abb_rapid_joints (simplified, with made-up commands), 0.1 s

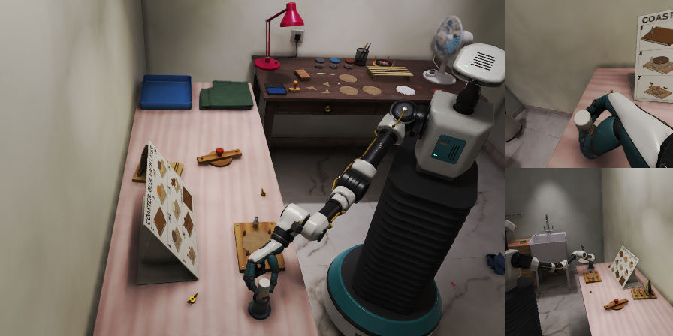R joints 61 15 47 3 -45 66, 787 -399 96, 61 37 -70, 52 -85 0, 26, tips 14 26 124, 24 67 126, 6 67 125, -10 41 57, -21 41 52. Torso joints 249. Base. Camera 1497 -202 1079, -74 -28 -61, -41 91 8
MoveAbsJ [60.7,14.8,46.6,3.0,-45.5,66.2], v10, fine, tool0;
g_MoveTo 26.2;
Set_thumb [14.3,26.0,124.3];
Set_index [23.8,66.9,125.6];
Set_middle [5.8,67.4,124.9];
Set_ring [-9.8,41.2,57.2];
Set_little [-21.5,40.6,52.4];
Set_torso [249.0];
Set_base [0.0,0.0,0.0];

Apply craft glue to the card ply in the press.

MoveAbsJ [61.5,15.0,49.7,3.2,-49.3,66.0], v150, fine, tool0;
g_MoveTo 11.5;
Set_thumb [16.0,38.5,120.4];
Set_index [22.8,59.0,123.8];
Set_middle [5.6,61.9,123.1];
Set_ring [-9.9,41.4,56.8];
Set_little [-21.5,41.6,50.6];
Set_base [0.0,-0.1,0.0];
